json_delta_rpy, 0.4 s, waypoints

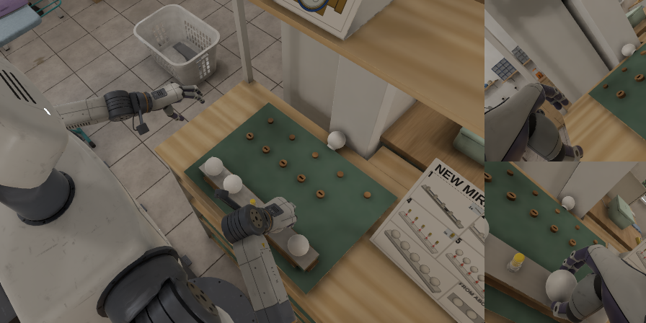R 374 -81 82, -1 1 -100, 100 0 -1, 46, tips 13 13 124, 23 75 126, 6 74 125, -10 43 55, -22 42 50. L 437 353 136, 45 -10 -88, -86 20 -47, 71, tips 15 -4 124, 23 -90 125, 6 -90 125, -10 -40 66, -21 -39 60. Base. Camera 135 -373 1022, 27 45 -85, 74 -67 -12

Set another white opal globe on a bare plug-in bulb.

{"right": {"position": {"x": -0.6, "y": 0.4, "z": 0.3}, "rotation": {"roll": -0.6, "pitch": -0.2, "yaw": -24.3}, "grip": 0.34, "thumb": {"thumb_x": -0.1, "thumb_y": -1.0, "thumb_z": 0.0}, "index": {"index_x": 0.0, "index_y": 1.1, "index_z": 0.0}, "middle": {"middle_x": 0.0, "middle_y": 1.1, "middle_z": 0.1}, "ring": {"ring_x": -0.1, "ring_y": 0.2, "ring_z": -0.1}, "little": {"little_x": 0.4, "little_y": 0.0, "little_z": 0.0}}, "left": {"position": {"x": 0.4, "y": 0.2, "z": -0.3}, "thumb": {"thumb_x": -0.1, "thumb_y": 0.8, "thumb_z": 0.2}, "ring": {"ring_x": 0.0, "ring_y": 0.0, "ring_z": -0.1}, "little": {"little_x": 0.2, "little_y": 0.1, "little_z": 0.1}}, "base": {"forward": 0.0, "left": 0.1, "turn_left": 0.0}}
